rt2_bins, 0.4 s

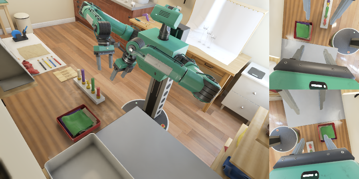R 542 -17 1161, 19 38 -90, 98 -1 21, 70. L 542 94 1166, 20 -26 -94, -98 0 -21, 70. Base. Camera 1021 609 1727, -58 -46 -67, -71 69 14

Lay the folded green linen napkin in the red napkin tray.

1 128 128 128 128 128 128 94 128 128 128 128 128 128 94 128 128 128
